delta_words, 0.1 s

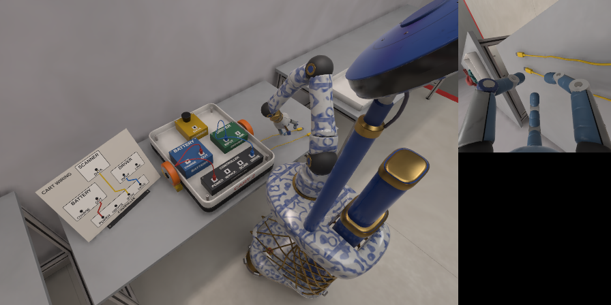R 338 971 998, 58 76 30, -81 51 29, 38, tips 0 -27 147, 23 13 147, -23 13 147. Base. Camera 1824, 1 76 64, 100 -1 0

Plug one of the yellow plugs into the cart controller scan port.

R right 50 down 29 away 16 tipnear 11 ccw 13 tipright 8t500500500i500500500m500500500
